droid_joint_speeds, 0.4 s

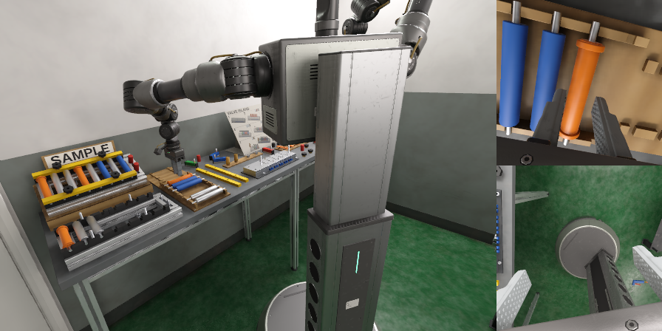R joints 170 34 -146 144 -44 37 -138, 317 -283 423, 0 0 -100, -62 -78 0, 110. L joints 80 57 -104 81 -68 -2 53, 500 498 70, 0 0 -100, 88 48 0, 29. Torso joints 806. Base. Camera -653 419 525, 90 -21 -38, -26 -96 -7

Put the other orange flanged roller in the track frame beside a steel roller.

[0.00, 0.00, 0.00, 0.00, 0.00, 0.00, 0.00, 0.00, -0.16, -0.02, -0.02, -0.13, 0.16, -0.01, -0.10, 0.74, 0.000, 0.000, 0.000, 0.000]
